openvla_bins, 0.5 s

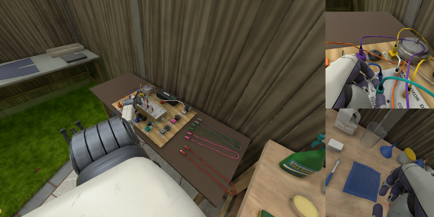R 538 467 25, 0 73 68, 85 -36 38, 6, tips 18 32 106, 18 62 108, 7 44 74, -10 40 66, -22 39 59. L -174 -51 1016, 50 21 84, 68 51 -54, 2, tips 17 -35 106, 18 -58 108, 7 -46 62, -10 -43 55, -22 -43 50. Base. Head 58 43. Camera 1559, 0 -73 -69

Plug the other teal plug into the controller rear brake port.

128 128 128 128 128 128 18 128 128 128 128 128 128 128 128 128 128 128 128 128 128 128 142 134 151 126 127 132 0 128 128 128 128 128 128 128 128 128 128 128 128 128 128 128 128 128 128 128 128
